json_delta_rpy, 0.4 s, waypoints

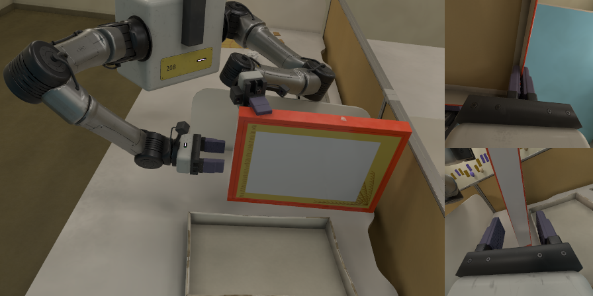R 458 -194 207, 69 72 0, 71 -68 -17, 60. L 532 -144 350, 91 -39 -16, 13 -12 98, 3. Base. Camera 1126 -884 838, -58 61 -53, 68 73 9

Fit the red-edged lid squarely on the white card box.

{"right": {"position": {"x": 17.7, "y": 19.4, "z": 0.1}, "rotation": {"roll": -0.1, "pitch": 0.5, "yaw": 0.0}, "grip": 0.53}, "left": {"position": {"x": 0.1, "y": 0.1, "z": 0.1}, "rotation": {"roll": 0.2, "pitch": -0.2, "yaw": 0.0}, "grip": 0.00}}
